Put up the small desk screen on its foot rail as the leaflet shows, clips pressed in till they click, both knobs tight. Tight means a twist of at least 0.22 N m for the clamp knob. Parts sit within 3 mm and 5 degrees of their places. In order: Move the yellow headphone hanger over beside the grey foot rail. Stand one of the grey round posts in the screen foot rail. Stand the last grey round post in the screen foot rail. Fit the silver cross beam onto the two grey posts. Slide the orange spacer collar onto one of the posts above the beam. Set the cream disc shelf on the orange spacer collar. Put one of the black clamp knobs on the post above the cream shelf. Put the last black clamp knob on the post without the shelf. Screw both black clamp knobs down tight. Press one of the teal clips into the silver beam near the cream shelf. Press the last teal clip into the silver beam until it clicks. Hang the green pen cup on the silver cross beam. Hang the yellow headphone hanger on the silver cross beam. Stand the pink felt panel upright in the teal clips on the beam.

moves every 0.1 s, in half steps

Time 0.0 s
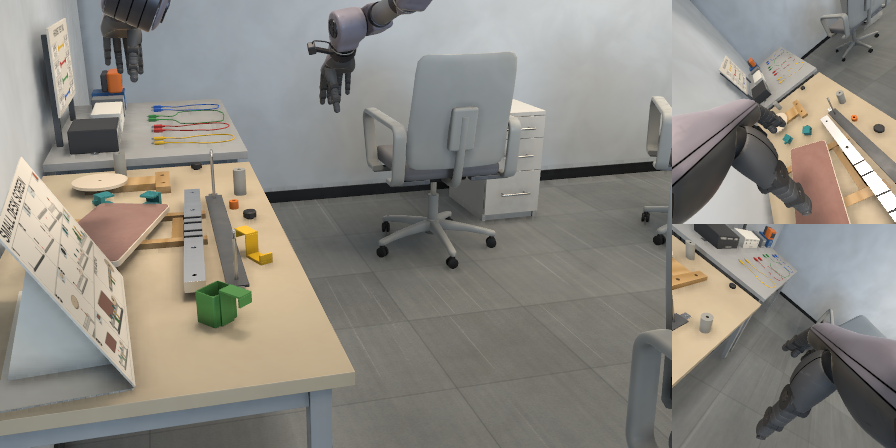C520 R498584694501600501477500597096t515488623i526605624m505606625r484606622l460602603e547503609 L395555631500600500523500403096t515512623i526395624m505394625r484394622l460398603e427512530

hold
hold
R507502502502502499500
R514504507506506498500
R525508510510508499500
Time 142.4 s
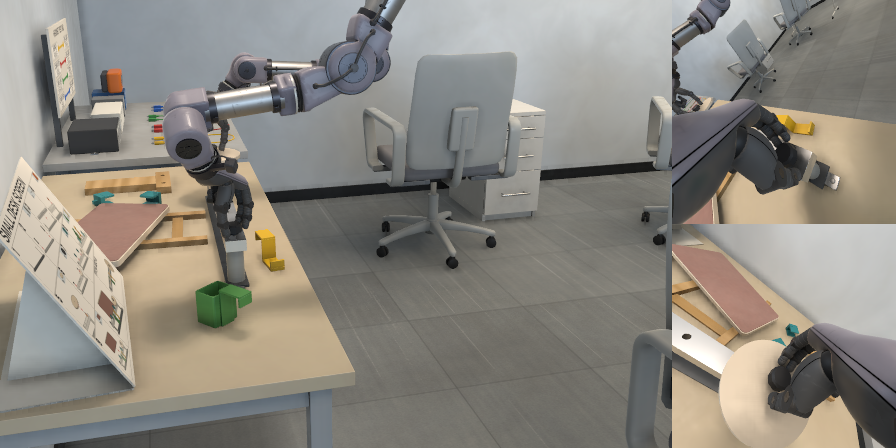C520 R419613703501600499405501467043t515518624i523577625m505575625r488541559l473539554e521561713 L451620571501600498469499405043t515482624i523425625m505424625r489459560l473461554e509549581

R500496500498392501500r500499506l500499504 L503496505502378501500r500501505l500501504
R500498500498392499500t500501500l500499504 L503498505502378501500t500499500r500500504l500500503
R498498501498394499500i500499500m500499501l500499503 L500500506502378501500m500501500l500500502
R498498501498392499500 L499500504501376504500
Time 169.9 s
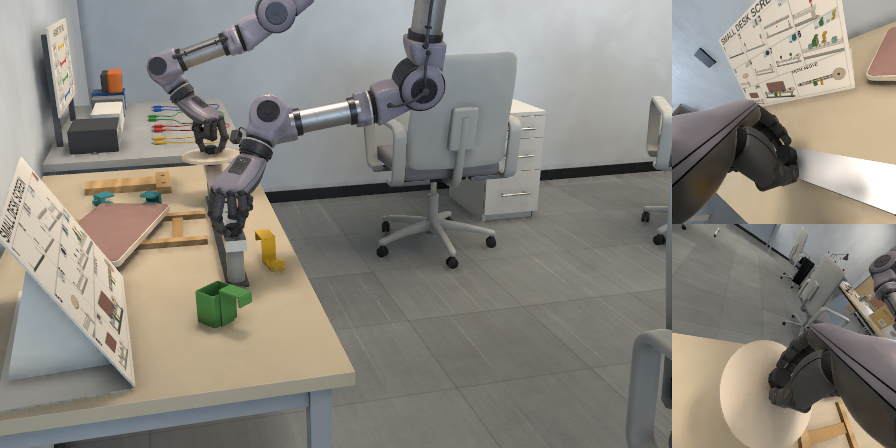C520 R420613703500600501596500470029t515525625i522568626m505569625r489540566l473538559e465530702 L450620573499600500558500582030t515477624i522432625m505431626r489460566l473462560e543560614

R500500500500504500500t500500499m500495500 Lt500501500i500505500
R500500500500504500500t500508498i499493498m500497499 L500500500500504500500t500498500i500501500m500503499
R500500500500518500500t501516496i499488497m500494497r500500497l500500498 L501502502500520500500t501488497i500505498m500508497r500499498l500500498
R498500501500536500500t502520495i499488497m500493497 L502502501500542500500t502481495i499508497m500511496r500500497
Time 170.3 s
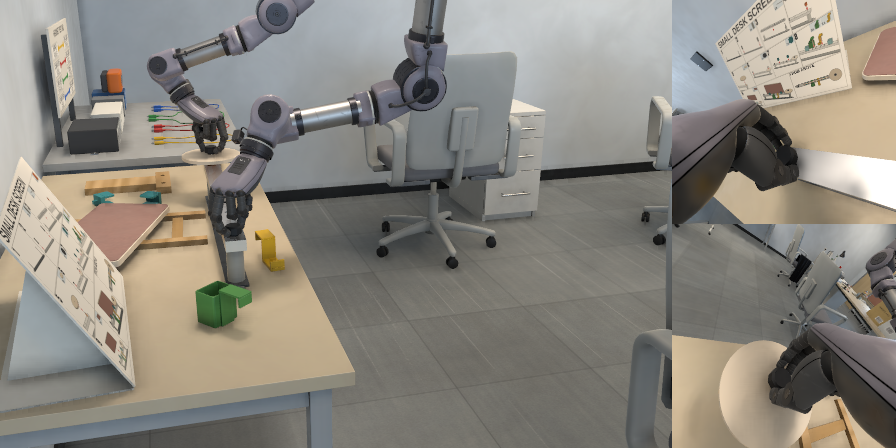C520 R419613703501600501594500465027t515526624i522568626m505567625r489540565l473538559e465531703 L450620572499600500563500578028t515476624i522434625m505432625r489460565l473462559e544560614

R498500501500562500500i499488497m500493497r500500497l500500497 L505502503502570499500m500509497r500500497l500500497
R498500501500584500500r500500497 L504500501502594499500t501482496i499509498m500510497r500500497
R499500502500598500500t503520494i499486496m500492497l500500498 L504500501500610500500t500481494i499510497m500512496r500500497l500500498
R499500502499600502500t504523493i499485496m500491497r500500497l500500498 L504500499500616500500t500479494i499511497m500513496r500500497l500500498
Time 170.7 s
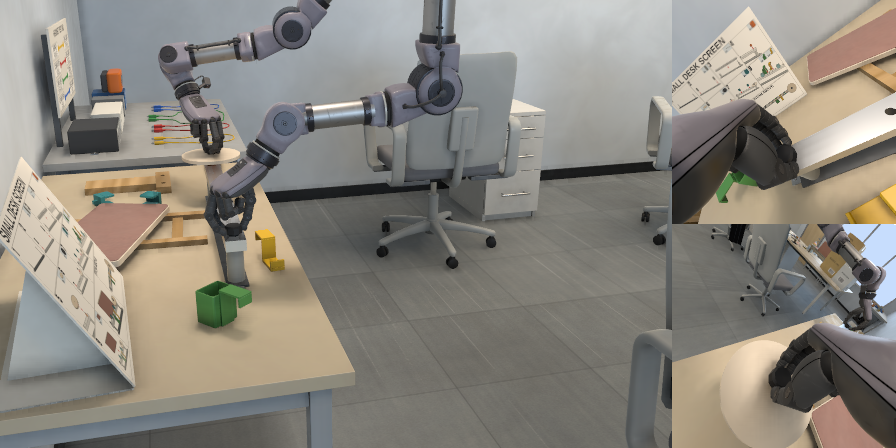C520 R419613703502600502561500420025t514527624i522568626m505567625r489540561l473538556e476541713 L451621573500600501597500526024t517473624i522435625m505432625r489460561l473462556e550561603

R499500502499598502500t504525492i499484495m500489496r500501497l500500498 L504500499500614500500t499479493m500513495r500500497l500500498
R499500502499600502500i499483495l500501498 L504500499502614499500r500499497l500500498
R499500502498602501500r500501498l500501498 L503500497502614499500l500499498
R499500502498602501500t505525492r500501498l500501498 L503500495502614499500
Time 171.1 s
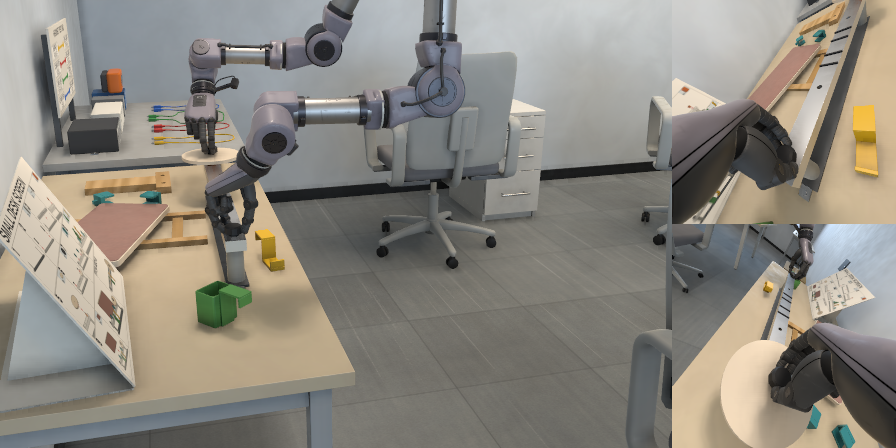C520 R419613703502600500494501400025t514527624i522567626m505566625r488541558l473539553e495553724 L452621573501600500585499447024t516473624i522436625m505432625r488459558l473462553e546559583

R499500502501602502500 L501500496502616499500r500499499l500499498
R499500502501600502500 L501500496502614499500
R501500502501598502500t504525491m500490496r500501499l500501499 L499500496501612498500
R501500502501598502500 L499500496501612498500r500499499l500499499
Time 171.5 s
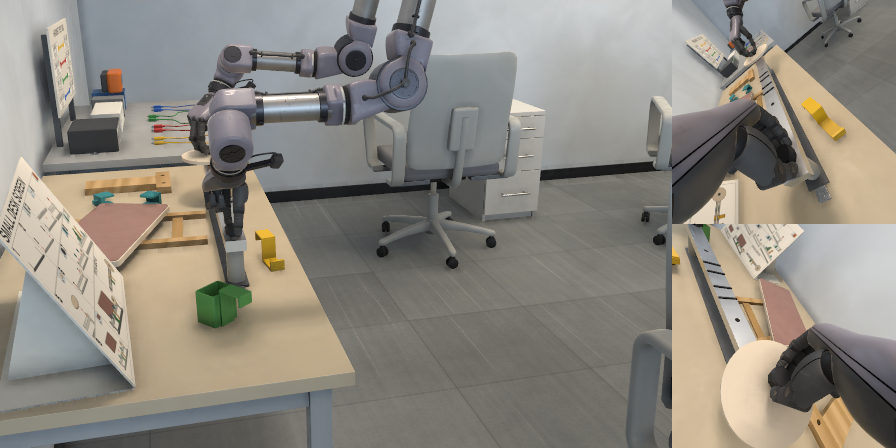C520 R419613703502600499428501430025t515527624i522567626m505566625r488542556l472539552e514559722 L452621572500600499518499402024t516473624i522436625m505433625r488458557l472461552e525554577

R501500502502600501500 L497498497501614498500
R501500502502600501500 L497498497499614498500
R501500502502600501500 L495500497499614498500
R501500502504600499500 L496498499499614498500
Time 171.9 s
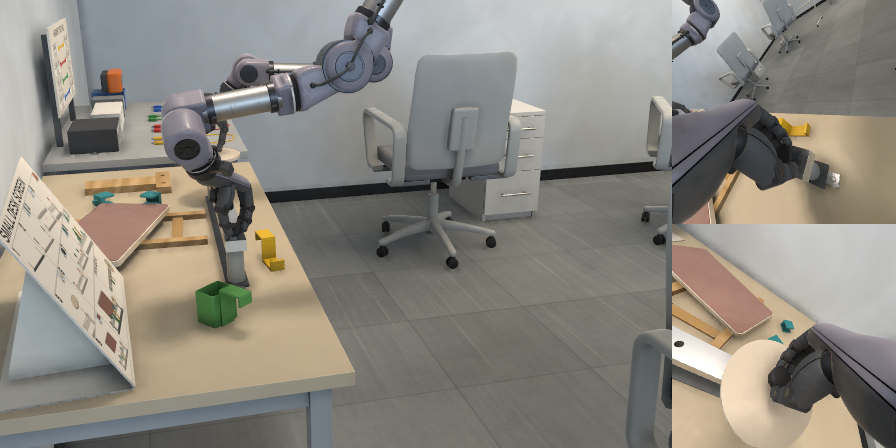C520 R420614703501600497401500487025t515527624i522568626m505566625r488543556l472540551e524561707 L452621571500600500449500414024t516473624i522436625m505432625r488457556l472460551e502546584

R501500502504584499500 L496498501498598499500
R501500502502566501500 L497498503498578499500
R501500502502540501500i499484495m500491496 L497498503498546499500
Rt503518495i499487497m500494498
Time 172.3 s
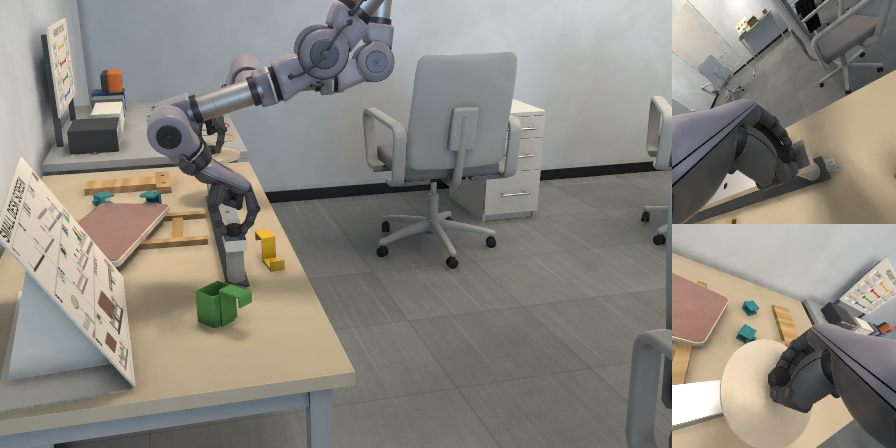C520 R420614703499600498410500543025t515527624i522567626m505566625r488543556l472540551e523560697 L451621571500600500407500463024t515473624i522436625m505432625r488457556l472460551e494541592

hold
Lt498483495i500507498m500510497
Lt498487497i500505499m500508498
Rt501509498i500494499m500497499 Lt499494499i500502499m500504499
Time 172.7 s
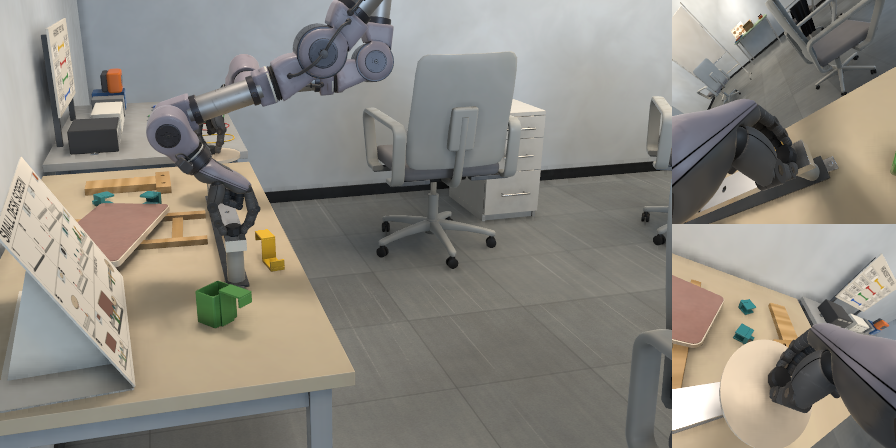C520 R420614703499600499410500544025t515527624i522567626m505566625r488543556l472540551e523559696 L451621571500600499407500464025t515473624i522436625m505432625r488457556l472460551e493541592

Rt500500499i500501500m500501500 Lt501500500i500501500m500501500
R501500502499498498500t500499500 L499500502500498500500t501500500i500500499m500500499
R501500502499494498500i500501500m500501500 L499500502500494500500t500500499i500499500m500499500
R498500501500474500500t500499500m500501500 L501500502500472500500t500500499
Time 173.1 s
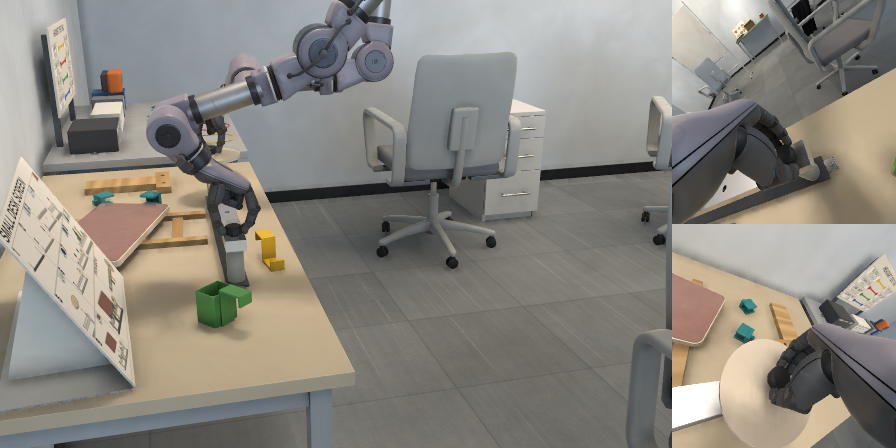C520 R420613704500600499410501543029t515524624i522569626m505567625r488543556l472540551e523559697 L451621571500600499407500463028t516475624i522434625m505430625r488457556l472460551e493541592

R498500501500448500500t500499500i500502500m500502500 L501500504500442500500t500501500i500498500m500499500
R499500502500422500500t500495500i501506499m500506500r500499502l500499501 L503500503500410500500t499506500i501494500m500495499r500501502l500501501
R501500502500404500500t500492500i501508499m500508500r500499505l500499504 L502500501500390500500t499507501i501491500m500494500r500501505l500501504
R501500502498394501500i500505499m500506500r500497506l501498505 L504502501502380499500m500496500r500501505l500501504
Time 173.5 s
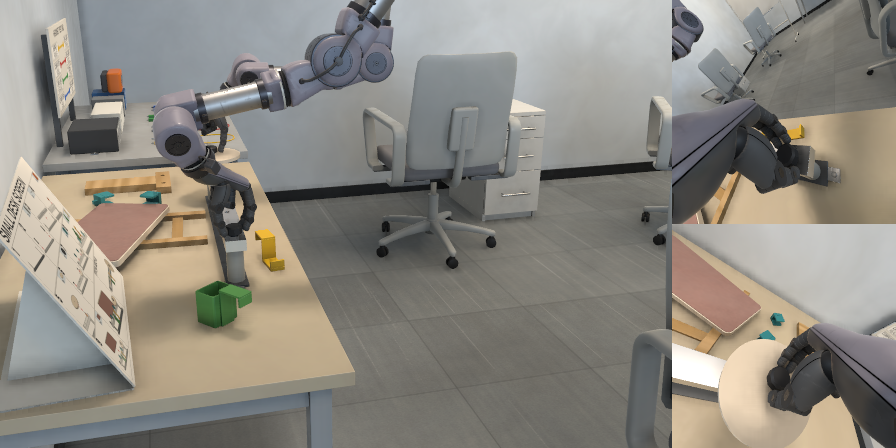C520 R419614704501600499400501493039t515520624i523575626m505573625r488542558l473539553e524561707 L451621571501600498443499418038t515480624i523428625m505426625r488458558l472461552e502546584

R500498500498392501500t500497500i500501500r500498507l500498505 L505500503502378501500t500502500i500497500r500501506l500501505
R498496499498390501500t500501500l500499504 L503500503502376501500r500501505l500501504
R499498498498390499500r500500503l500500503 L501500504502378501500t500499500r500501504l500501504
R498498501498392499500r500500502 L499500502501380502500
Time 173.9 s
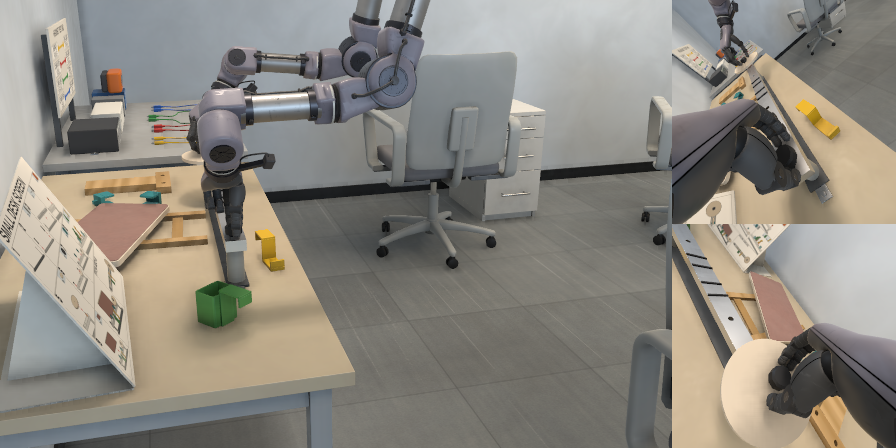C520 R420614703501600500435501424043t516518624i523576626m505576625r489540565l473537558e513558723 L452621572502600500528499404043t515482624i523425625m505425625r489460565l473462558e527555577

R496498501498392499500 L499500502501376502500
R498498501499394498500 L499500502501378504500
R499498498499390498500 L498500501499376504500
R499498498499394498500 L496500501499380502500
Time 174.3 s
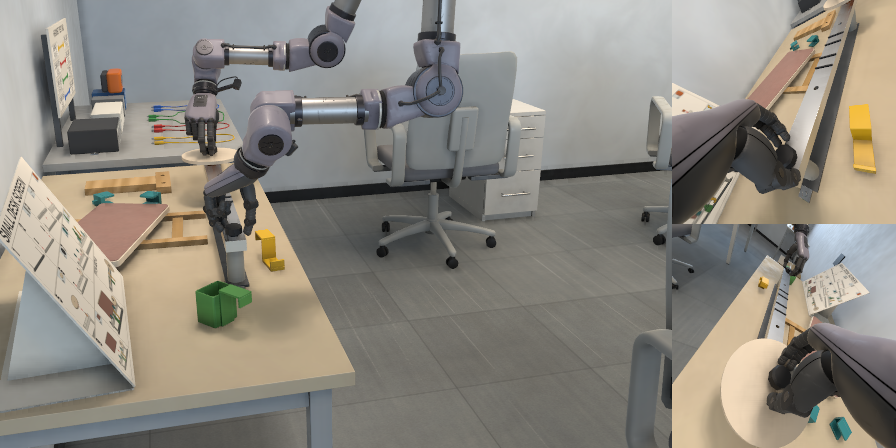C520 R419614704500600501498501400043t516518624i523576626m505576625r489540566l473538559e492551722 L452621573502600502587499451042t515482624i523425625m505425625r489460566l473462559e548560586

R499498498499394498500 L496500501498382501500
R499498498501400498500 L496500499496386501500
R501498496501398498500 L498500499496384501500
R501496498501404498500 L496500499496392501500
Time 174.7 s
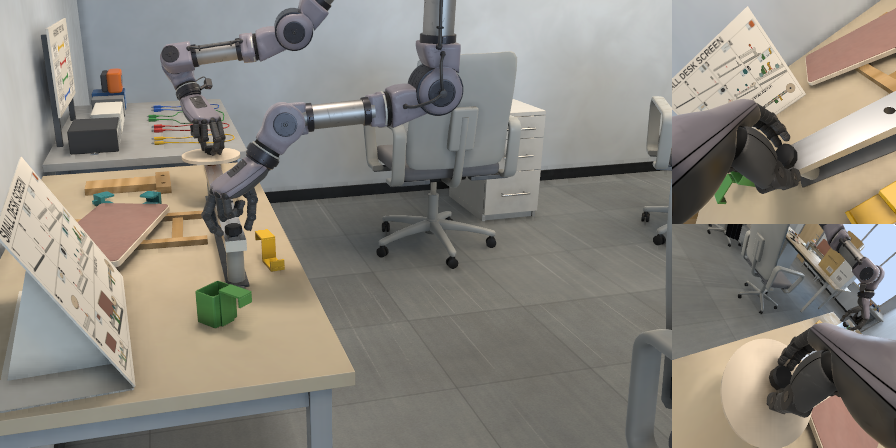C520 R419614703500600500573501432043t516518624i523576626m505576625r489540566l473538559e473539710 L451621573500600503590499544042t515482624i523425625m505425625r489460566l473462559e549561606

R501496498501414498500 L496500499496406501500
R501498498503434497500 L496498499496428499500
R501498498504466499500 L500498500496464499500
L500500500
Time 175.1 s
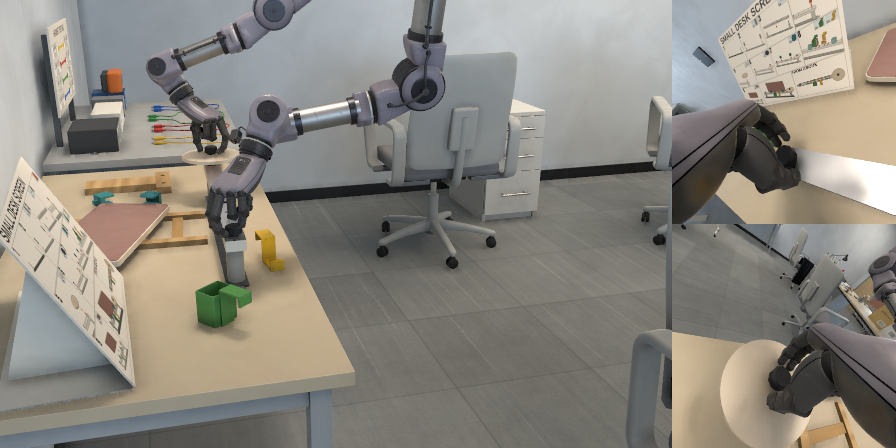C520 R419613703500600501596500472043t516518624i523576626m505576625r489540566l473538559e463528702 L450620573498600501557500582042t515482624i523425625m505425625r489460566l473462559e543560614

hold
L500500500500500500500
Rt499503500i500496500m500497500 Lt500497500i500502500m500503500
R500500500500502500500t499505500i499495500m500496500 Lt500495500i500504500m500505500
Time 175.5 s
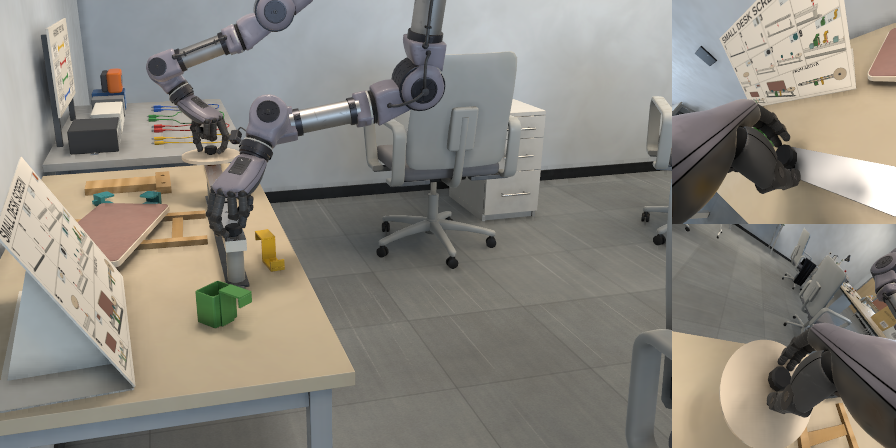C520 R419613703500600502596500472043t516518624i523576626m505576625r489540566l473538559e464529701 L450620573499600501556500583042t515482624i523425625m505425625r489460566l473462559e543560614

Ri499494500m500496500 L502500499499502498500i500504500m500505500
R501500502500502500500t500505500i499494500m500496500 Lt500496500i500504500m500505500
R500500500500502500500t500504500i499494500m500496500 L500500500500504500500t500496500i500504500m500505500
R500500500500502500500t500504500i500499500m500496500 Lt500496500i500504500m500505500
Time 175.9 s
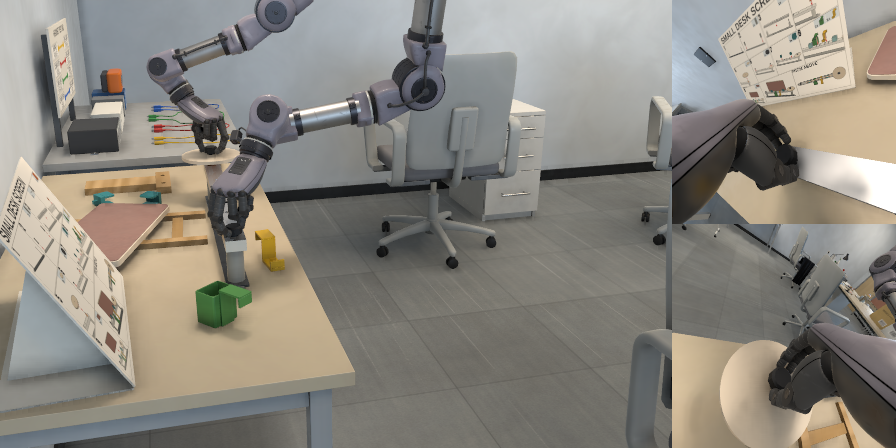C520 R419613703500600501596500471031t515524624i522569626m505570625r489540566l473538559e464529702 L450620573499600500557500582031t515476624i523430625m505431625r489460566l473462559e543560614

R500500500500502500500t500499500m500496500 L500500500500502500500t500496500i500504500m500500499
R500500500500504500500m500496500 L500500500500504500500t500501500i500504500m500499499
R500500500500512500500t501509498i499493498m500497499r500500499 L500500500500514500500i500504501
R498500501500530500500t502518495i499489497m500494497r500500497l500500498 L500500500500534500500t500495499i500501500m500502500
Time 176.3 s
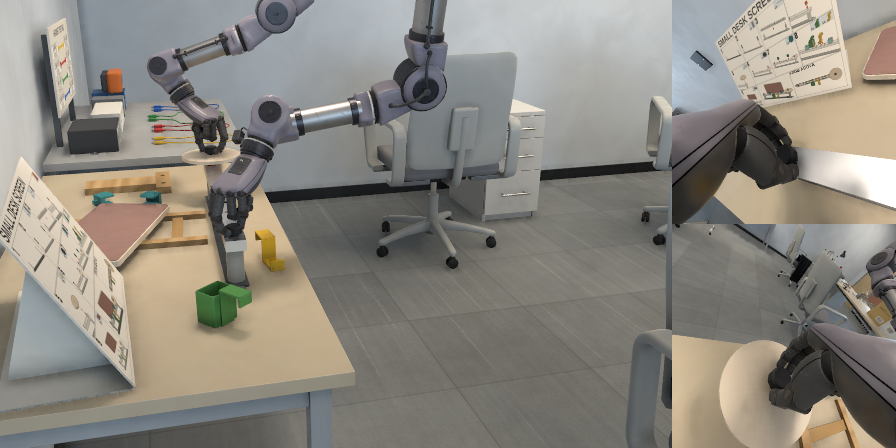C520 R420613703500600502594500466029t515524624i522568626m505567625r489540566l473538559e465530702 L450620572499600500562500578028t515476625i522434626m505431625r489460566l473462559e543560614

R498500501500554500500t502520495i499488497m500492497 L502502501500560500500t501484496i500505498m500507498r500500498l500500498
R498500501500578500500t502519495i499488497m500491497r500500497l500500497 L504502501500588500500t502476493i499509497m500511497r500500497
R499500502500594500500t502521494i499487497m500490497r500500497 L504500501500606500500t502474491i499512496m500512495l500500497
R499500502499598502500t503523493i499485496m500489496l500500498 L504500499500612500500r500500497
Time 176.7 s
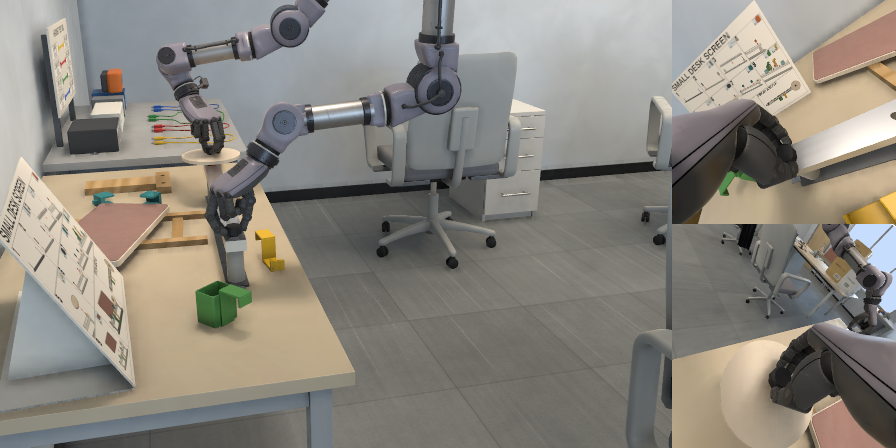C520 R419614703502600502565500424026t514527624i522568626m505567625r489540562l473538556e474540712 L451621573500600500595500532024t516472624i522434625m505432625r489460563l473462557e550561605

R499500502499600502500t503524492m500488495r500500497l500500498 L504500499502614499500t501476492m500513495r500500497l500500498
R498500501498602501500i499484495l500500498 L502500499502616499500l500500498
R498500501498602501500r500501497l500501498 L501500498502616499500m500513496r500499497l500500498
R499500502501602502500 L501500498502616501500
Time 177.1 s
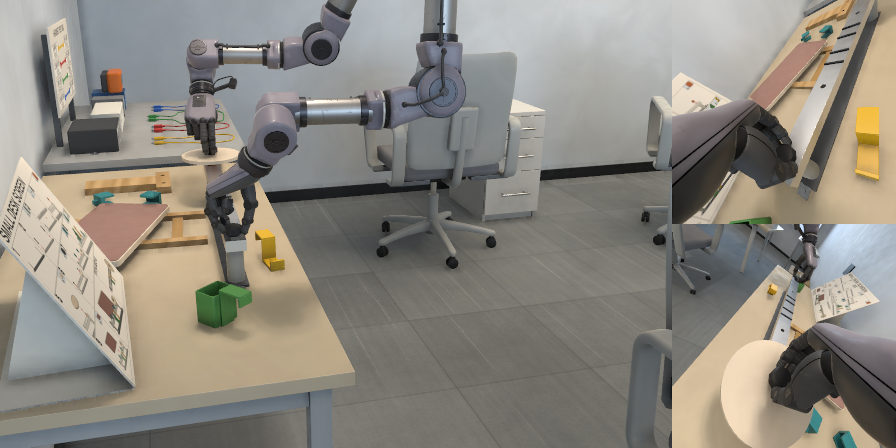C520 R420614703502600501498501400025t514527624i522567625m505567625r489540559l473538554e494552723 L452621573501600500588499452024t515472624i522435625m505432625r489459560l473462554e546559584

R499500502501600502500t504524492i499485496m500489496r500501498l500501498 L501500496504614499500r500499497l500499498
R499500502501602502500 L501500496502616499500
R499500504501600502500 L499500496502614499500
R499500502501600502500r500501499l500501499 L499500496501614498500r500499499l500499498
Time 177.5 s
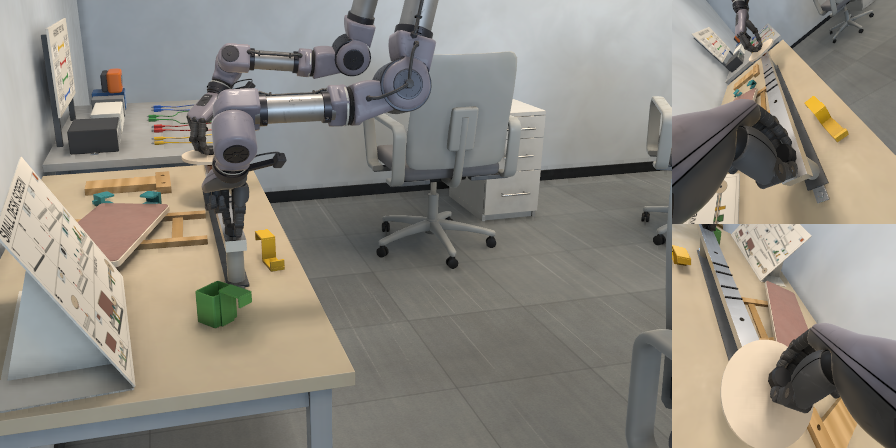C520 R420614703502600499432501426025t515527624i522568626m505567625r488541557l473539552e513558723 L452621572500600500525500403024t515472624i522435625m505432625r488459557l473461553e527555576

R499500502501600502500 L497500497501614498500
R501500504501600502500 L498500499499612498500
R501500502502600501500 L496498499499614498500
R501500502502600499500 L496498499499616498500
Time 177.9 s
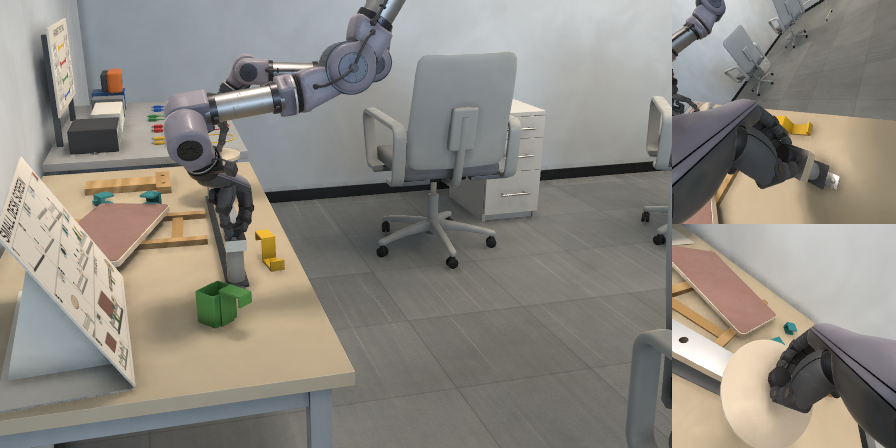C520 R420614703501600498400500490025t515527624i522568626m505566625r488542556l472540551e524561708 L452621571500600500446500416024t515472624i522435625m505432625r488458556l472461551e503546583

R501500502502590499500 L496498501499604498500
R501500502502572501500 L497498503498584499500
R501500502502548501500 L499498502498556499500
R501498502502524499500t502522493i499486496m500491497r500501500l500501499 L499498504498528499500
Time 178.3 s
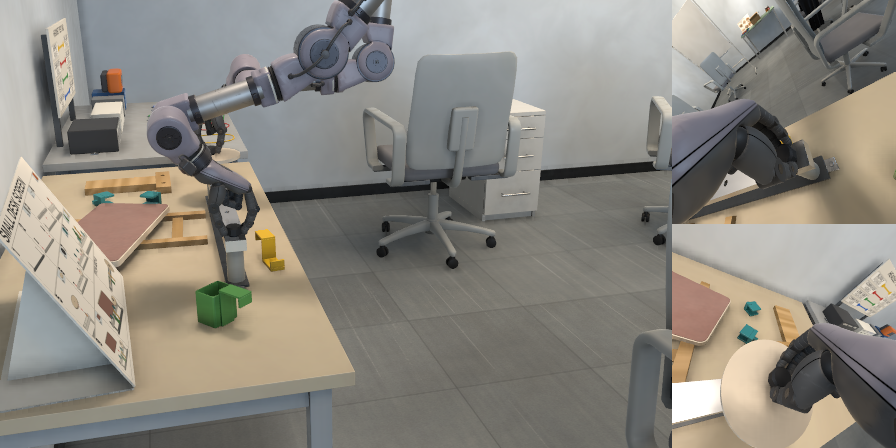C520 R420614703499600498408500539025t515527624i522567626m505566625r488542556l472540551e524560697 L451621571500600500409500458024t515472624i522435625m505432625r488458556l472461551e494541592

Rt502517495i499489497m500493498
hold
Rt502519494i499487496m500492497
Rt501511497i499493498m500495498 Lt501486496i500506498m500507497
R501500504500498500500t500501500i500499500m500499500 L501500502499498498500t500499500i500501500m500501500
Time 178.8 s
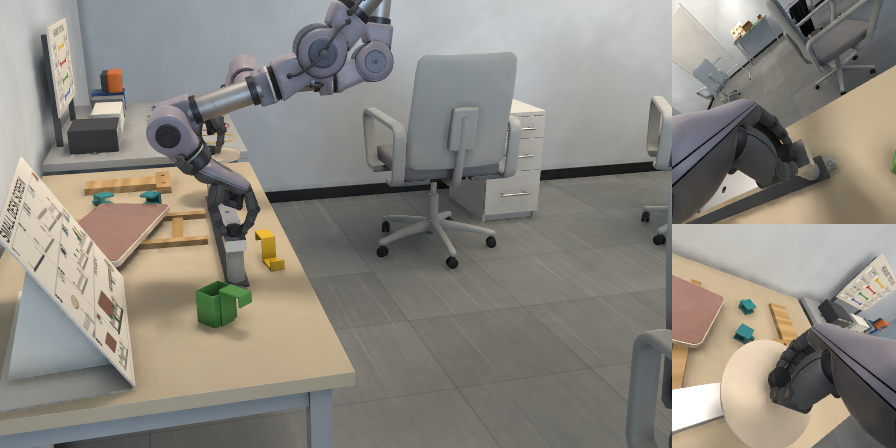C520 R420614703499600499410500545026t515526624i522568626m505567625r488543556l472541550e523559696 L451621571500600499406500465024t515473624i522435625m505432625r488458556l472461551e493541592

Rt500499500i500501500m500501500 Lt500501500i500499500m500499500
R501500502499496498500 L501500502500496500500
R501500502499486498500i500501500m500501500 L501500502500486500500t500500499i500499500m500499500
R501500502500468500500t499500500i500501500m500502500 L501500502500466500500i500499500m500499500
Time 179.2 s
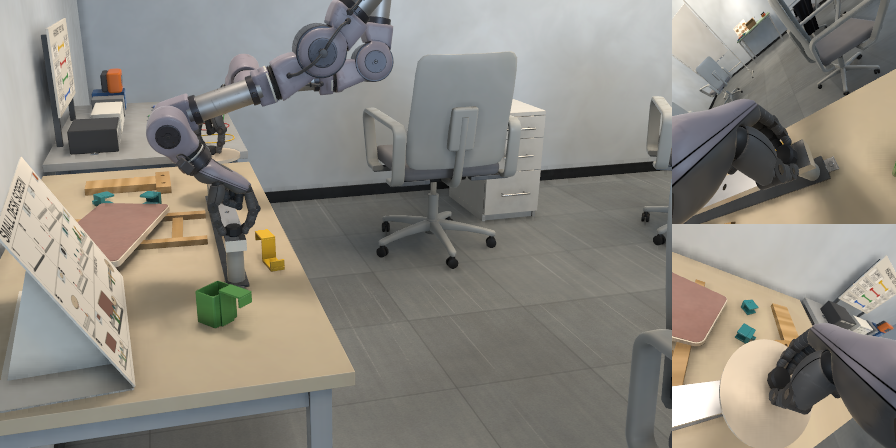C520 R419614703500600498408501540030t515524624i522569626m505568625r488543556l472541550e523560697 L451621571501600499408500460028t515475624i522433625m505431625r488458556l472461551e493541592

R501500502500442500500t500496500i500505500m500505500 L502500501500438500500t500503500i500496500m500496500
R501500502500412500500t500493500i501507500m500507500r500498504l500498504 L504500501500408500500t500508500i501492500m500493500r500501504l500501504
R498500501500394500500t500493500i500505500r500497506l500499504 L503500503500390500500i501492500m500495500r500501505l501502505
R498500501498388501500t500497500r500497507l500499504 L503500503501382502500t500504500i500495500m500498500r500501505l500501506
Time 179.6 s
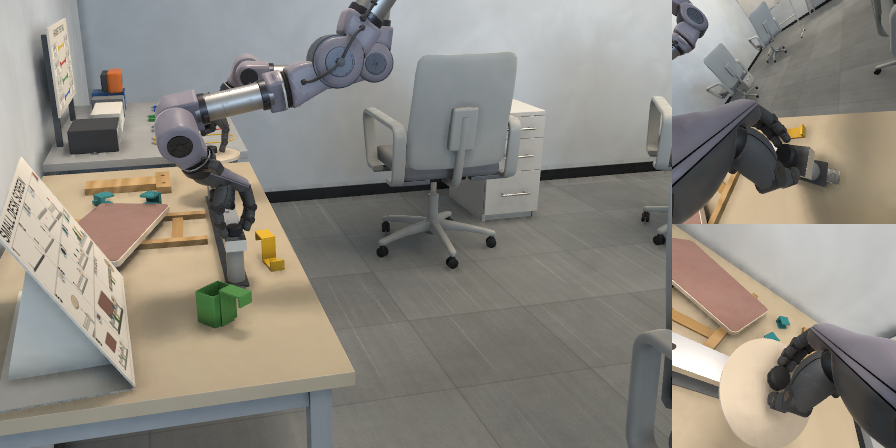C520 R420614704501600499400501494041t515519624i523575626m505574625r488542558l472539552e523561709 L452621571501600498439499421039t515480624i523427625m505425625r488458558l473461553e503546584

R498498499498388501500r500499506l500499505 L503500503502382501500i500499500r500501505l500501505
R500498500498384501500t500501500 L503500503502380501500r500501505
R499498498498386499500l500499504 L499500504502382501500
R498496501498384499500r500500501 L499500504501378502500
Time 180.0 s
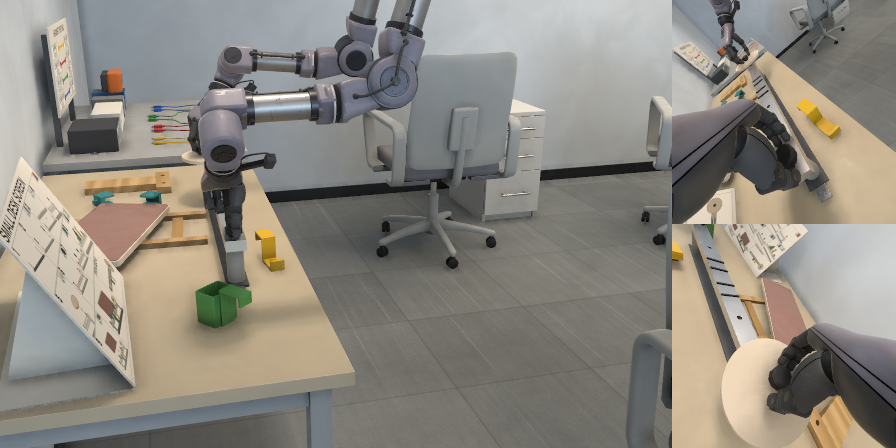C520 R420614703501600501444501417043t515518624i523576626m505575625r489540565l473538558e510558724 L452621572502600499530499405043t515482624i523425625m505425625r489460565l473463559e527555577

R498498501498384499500 L499500502501378502500
R498498499498384499500 L499500502501378504500
R498498499499386498500 L496500501499380504500
R499498498499386498500 L496500501499380502500
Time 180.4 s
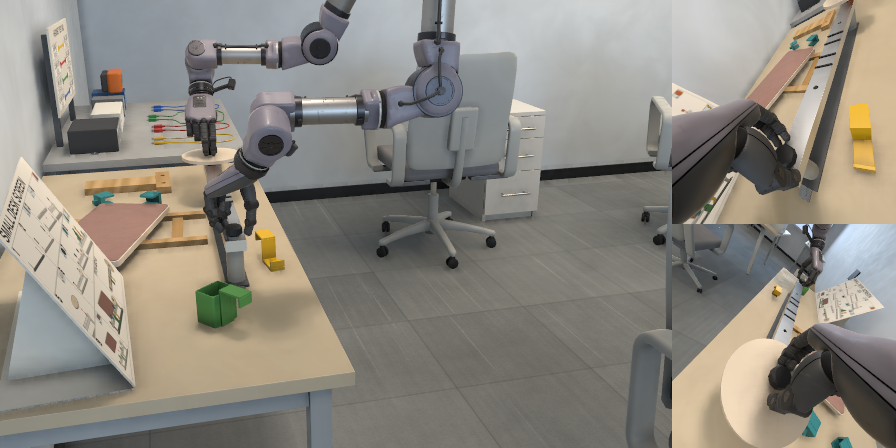C520 R419614703500600501513501401043t515518624i523576626m505575625r489540566l473538559e487549720 L452621573502600501587499451043t515482624i523425625m505425625r489460566l473463559e547560586

R501498498499386498500 L496500501499380502500
R501496498501390498500 L496498499497386503500
R501496496501398498500 L496500501496396501500
R501496496501416498500 L496498501496414501500
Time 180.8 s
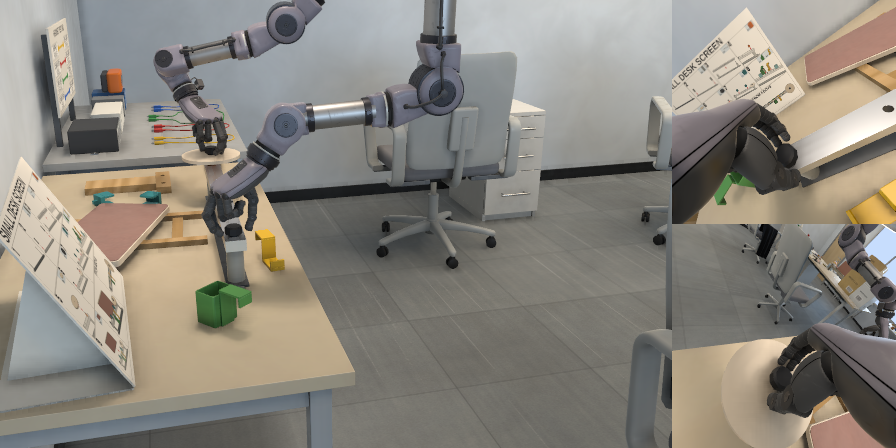C520 R419614703500600500585500448043t515518624i523576626m505575625r489540566l473538559e468534707 L451621573500600502591499541043t515482624i523425625m505425625r489460566l473463559e549561606

R501498498502442499500 L496498501496440501500
R504498499502472499500 L498500501496470501500
L500500500
hold
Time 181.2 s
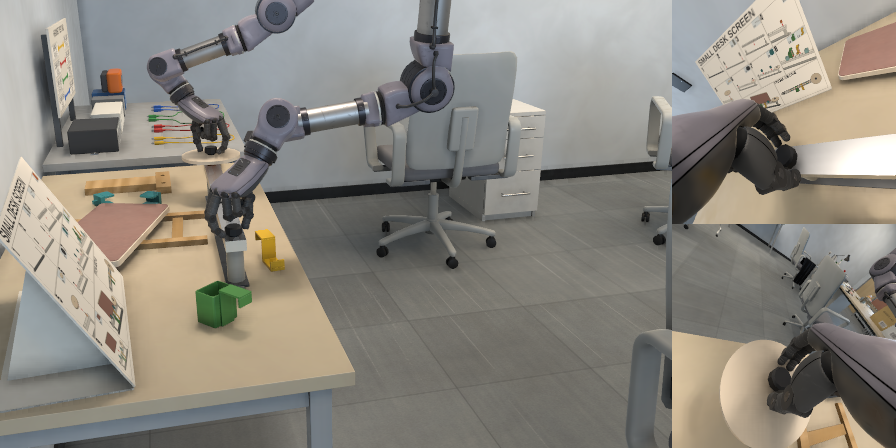C520 R419614703500600501596500472043t515518624i523576626m505575625r489540566l473538559e465530702 L450621573499600501576501565043t515482624i523425625m505425625r489460566l473463559e547560611

L500500500
Rt500503500i500495500m500497500 Lt500498500i500502500m500503500
Rt500505500i499493500m500495500 Lt500495500i500504500m500505500
Rt500505500i499493500m500495500 L500500500500502500500i500504500m500505500
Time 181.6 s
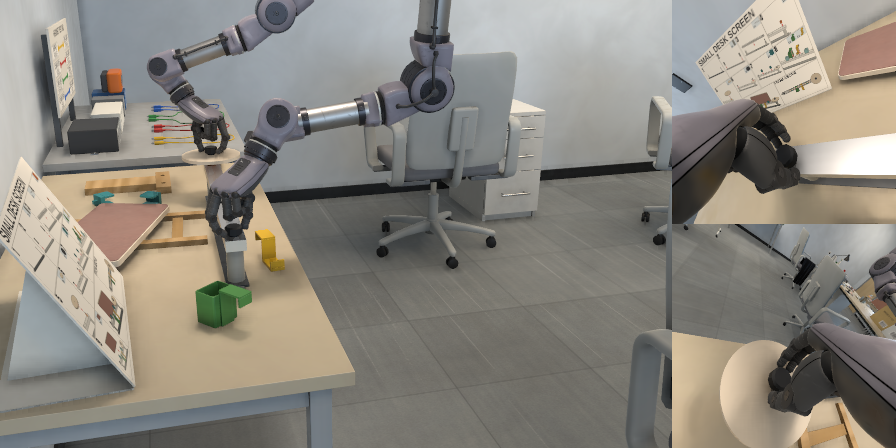C520 R420614703500600501596500471035t515521624i523570626m505572625r489540566l473538559e465530702 L450621573499600500577501564036t515479624i523428625m505428625r489460566l473463559e547560611

R500502500500502500500t500505500i499493499m500495500 Lt500496500i500504500m500505500
Rt500504500i499493499m500495500 L500500500500502500500t500497500i500504500m500505500
R498500501500504500500t500504500i500498500m500495500 Lt500497500i500504500m500505500
Rt500499500m500495500 L502500499500502500500t500497500i500504500m500500499
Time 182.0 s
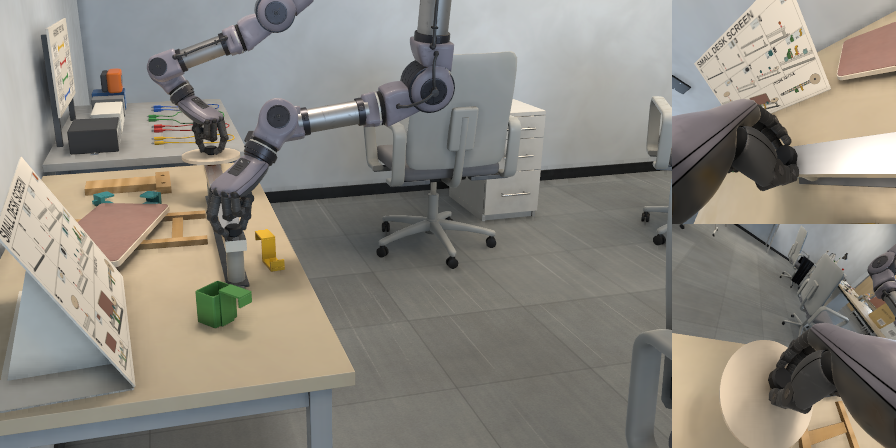C520 R420614703500600501595500469028t515524625i522567626m505567626r489540566l473538559e464529702 L450621573499600500577501563029t515476624i522432625m505432626r489460566l473463559e547560611

R498500501500504500500t500504499i500497499m500498499 L502500499500504500500t500496500i500504500m500500499
R500500500500512500500t501515496i499491497m500493497r500500498l500500498 L500500500500510500500t500501500i500504500
R498500501500532500500t502525492i499486496m500489495r500500497 L500500500500522500500t500498500i500501500m500503500
R498500501500558500500t503528490i499484495m500486494r500500497l500500497 L502500499500540500500t501487497i500506498m500508498r500500498l500499499
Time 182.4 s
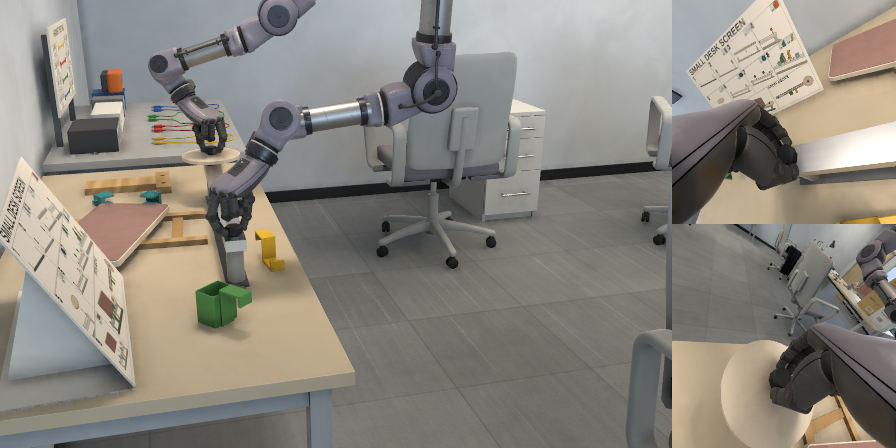C520 R420614703501600502589500454025t514526624i522566625m505566625r489540563l473538558e466531704 L450621573499600500584501554027t515475624i522434626m505432625r489460566l473463559e548561610

R498500501500584500500r500500497 L502500501502560499500t502476493i499511497m500512496r500500497l500500497
R498500501501604502500i499484495r500500497l500500498 L502500501502574499500t502473491i499513496m500513495
R498500501501612502500t504526491r500500497l500500498 L502500501500578500500i499514495m500515494r500500497l500500498
R496500501499614502500r500501497l500500498 L502500499500580500500i499514495r500500497l500500498
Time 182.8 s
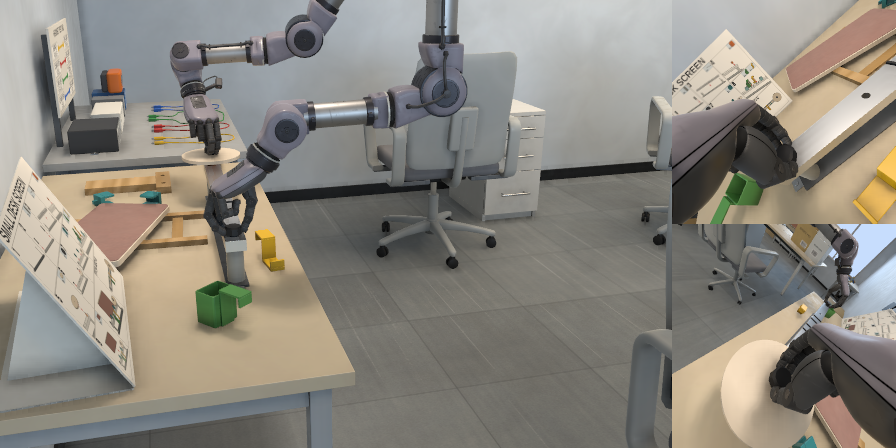C520 R420614703502600502535501406025t515527624i522566625m505566625r489540560l473538555e481545716 L451621573500600500600500505023t516472624i522436625m505433625r489460562l473462556e551561600

R497500503498614501500 L502500499500580500500t502474491l500500498
R499500502499614502500t502526491r500501498l500501498 L502498499502580499500r500500497l500500498
R499500502499614502500 L502500499502582499500
R499500502501616502500r500501498l500501498 L501500498502582499500i499513496r500499497l500499498
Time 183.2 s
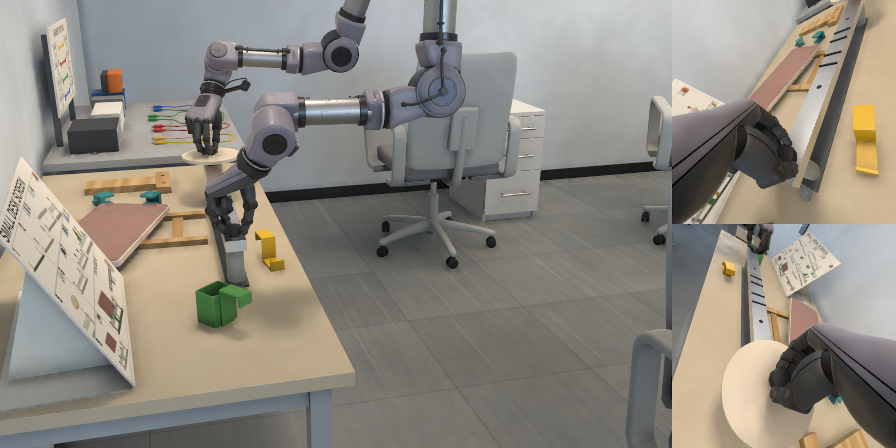C520 R420614703502600500456501410025t515527624i522566625m505566625r488541557l473539553e503556725 L452621573500600500586500449023t516472624i522436625m505433625r489460559l473462554e547560585

R499500504501616502500 L501498498502580499500
R499500504501614502500 L501498498501580498500
R499500504501612502500r500501499l500501499 L501500498499580498500t501474491r500499499l500499499
R499500504502612501500 L501500498500582500500
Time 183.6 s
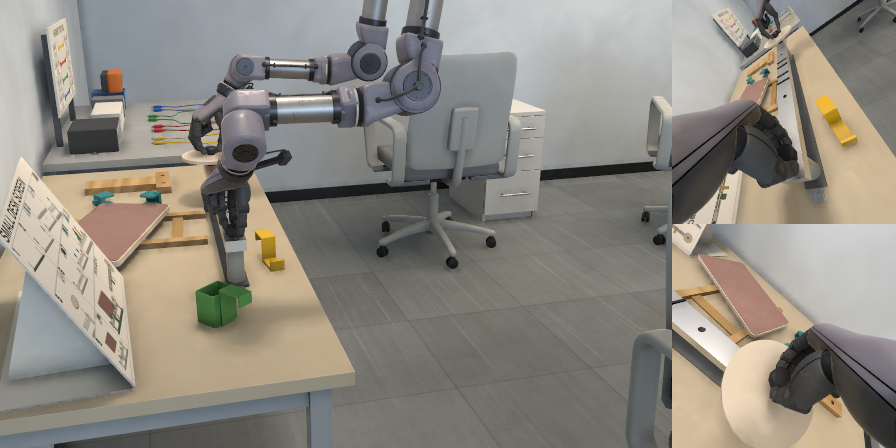C520 R420614703501600498404501471025t515527624i522566625m505566625r488543556l472540551e521560715 L452621572500600500545500411023t518472624i522435625m505433625r488458557l473461552e535556577

R501500504502610501500 L502500499502580499500
R501498504502604501500 L500498500501574498500t498474490i499515495r500499499l500499499
R501498504502584499500 L502498499499560498500
R501498504504558499500 L502498499499542498500
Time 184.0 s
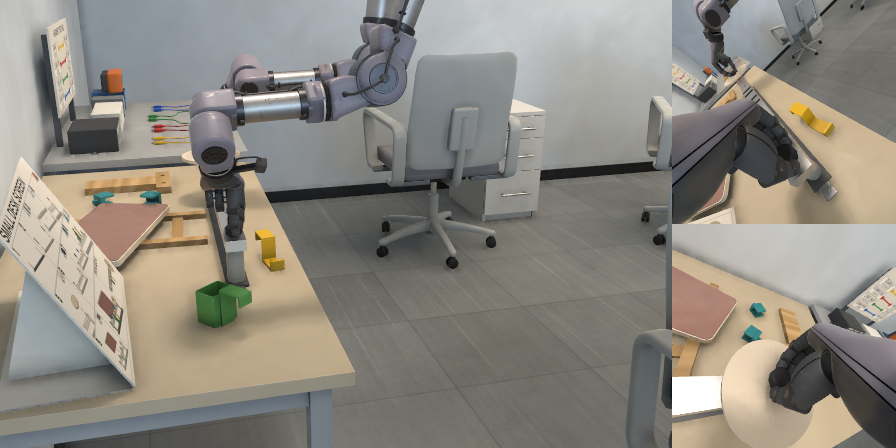C520 R419614703500600497407501538025t515526624i522566625m505566625r488543555l472540551e524560699 L452621572500600500498500400022t519472624i522435625m505434625r488457556l472460551e520553577

R501498504504528499500 L502498501499522498500t495475491
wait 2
Rt501523493i499486496m500489496 Lt495478492i499513496m500511496
R501498504500498500500t500510498i500494499m500495499 Lt497491498i500505499m500505499
R501498504500496500500t500499500i500501500m500501500 L502500499500500500500t500501500i500499500m500499500
